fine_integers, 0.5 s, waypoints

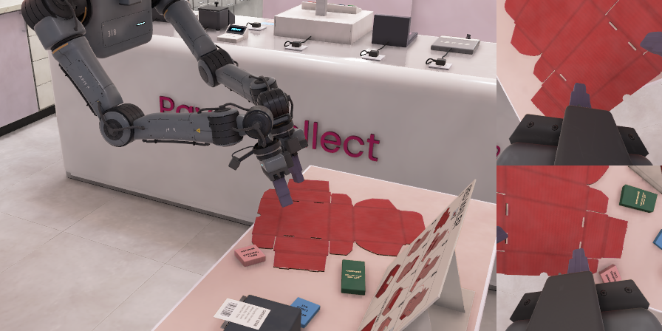R 672 -182 93, 38 0 -93, 58 -78 23, 0. L 650 -49 93, 37 0 -93, -57 -79 -23, 0. Base. Camera 1163 -1378 795, -40 81 -43, 89 45 1
67195,-18167,9298,28042,9750,5476,0,64992,-4881,9277,-28067,9645,-5455,0,0,0,0

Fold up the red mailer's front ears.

67205,-18139,4991,28044,9745,5484,42,64999,-4879,4959,-28067,9646,-5458,0,-2,-7,2
